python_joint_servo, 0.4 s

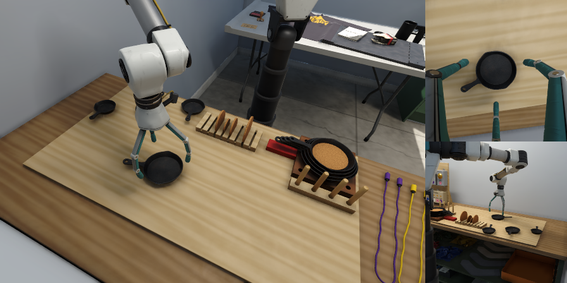R joints 74 81 -99 99 83 -65 6, 452 -557 80, 1 2 -100, 97 24 1, 145, tips 0 -79 200, 68 39 199, -69 40 199. Torso joints 485. Base. Camera 874 -516 596, -66 18 -73, 20 98 6
arm.servo_j([1.286, 1.406, -1.720, 1.734, 1.453, -1.139, 0.109])
arm.gripper.move(0.145)
arm.move_thumb(0.000, -0.079, 0.200)
arm.move_index(0.068, 0.039, 0.199)
arm.move_middle(-0.069, 0.040, 0.199)
torso.move(0.485)
base.move(0.000, 0.000, 0.000)

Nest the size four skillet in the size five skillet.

arm.servo_j([1.279, 1.391, -1.725, 1.724, 1.435, -1.144, 0.139])
arm.move_thumb(0.000, -0.079, 0.199)
